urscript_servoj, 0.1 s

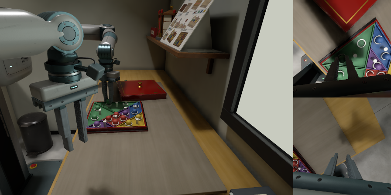R joints 100 76 -96 120 -86 92 -96, 470 -440 969, 0 0 -100, -64 -76 0, 31. L joints 90 24 -102 115 -96 79 -28, 501 51 859, 0 1 -100, 87 -49 0, 24. Torso joints 680. Base. Camera 598 -801 1247, 12 91 -40, 99 -12 4
servoj([1.7428, 1.3320, -1.6682, 2.0983, -1.5019, 1.6123, -1.6757]) # right
rq_move(194) # right
servoj([1.5726, 0.4113, -1.7886, 2.0080, -1.6692, 1.3804, -0.4800]) # left
rq_move(208) # left
set_torso([0.680])
set_base([0.000, 0.000, 0.0000])

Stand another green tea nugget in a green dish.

servoj([1.5688, 0.4110, -1.7907, 2.0076, -1.6742, 1.3783, -0.4791]) # left
rq_move(212) # left
set_base([0.000, 0.000, 0.0001])
